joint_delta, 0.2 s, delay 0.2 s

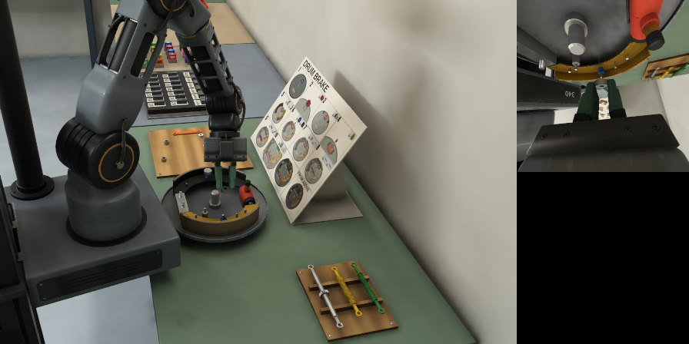R joints -23 23 130 -30 56 -24, 335 31 119, -20 -54 -82, 94 -33 -1, 17. Torso joints 587. Base. Camera -72 -845 807, 41 72 -56, 89 -45 7

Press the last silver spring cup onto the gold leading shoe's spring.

R566497567434437526491 B500500500
